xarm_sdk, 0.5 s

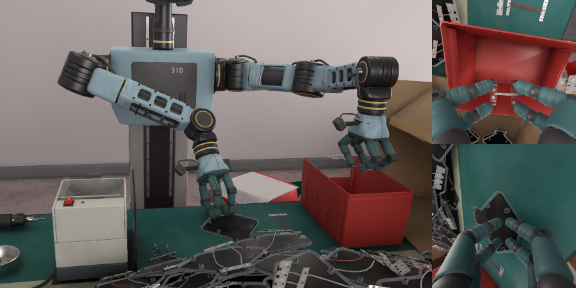R 532 96 23, 60 16 -78, -76 -20 -62, 4, tips 19 -10 131, 19 10 131, -19 10 131, -19 -10 131. L 602 399 137, 1 0 -100, -99 -14 -1, 25, tips 19 21 109, 19 -21 109, -19 -24 109, -19 22 109. Camera 1411 -123 456, -93 21 -29, 21 98 4
right.set_servo_cartesian([532.0, 95.9, 23.5, -141.6, 0.0, -75.0])
right.set_gripper_position(29)
right.move_thumb(18.6, -10.0, 131.2)
right.move_index(18.6, 10.0, 131.3)
right.move_middle(-18.6, 10.0, 131.3)
right.move_ring(-18.6, -9.9, 131.4)
left.set_servo_cartesian([601.5, 399.1, 137.0, -179.6, 0.1, -82.1])
left.set_gripper_position(193)
left.move_thumb(18.6, 20.8, 108.9)
left.move_index(18.6, -20.8, 109.1)
left.move_middle(-18.6, -23.8, 109.3)
left.move_ring(-18.6, 22.0, 109.1)

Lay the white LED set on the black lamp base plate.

right.set_servo_cartesian([531.0, 96.3, 19.3, -142.2, 0.0, -75.0])
right.set_gripper_position(129)
right.move_thumb(18.6, -10.1, 131.1)
right.move_index(18.6, 23.1, 135.3)
right.move_middle(-18.6, 23.7, 135.1)
right.move_ring(-18.6, -9.8, 131.4)
left.set_servo_cartesian([604.5, 382.6, 137.9, -179.7, 0.0, -82.9])
left.set_gripper_position(259)
left.move_thumb(18.5, 24.9, 110.0)
left.move_index(18.6, -25.1, 110.1)
left.move_middle(-18.6, -26.3, 110.8)
left.move_ring(-18.6, 25.0, 109.6)
